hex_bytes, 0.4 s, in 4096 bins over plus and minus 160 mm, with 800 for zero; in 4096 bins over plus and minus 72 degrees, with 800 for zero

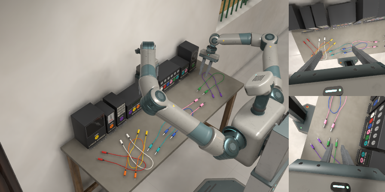R 441 1445 1754, -20 94 -28, -81 0 59, 34. L 37 1222 1370, 0 100 0, 68 0 73, 128. Base. Camera 1580, 1 69 73, 100 -2 0

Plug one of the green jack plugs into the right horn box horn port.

764811A1B800800800BBC80980280A800800800000800800800
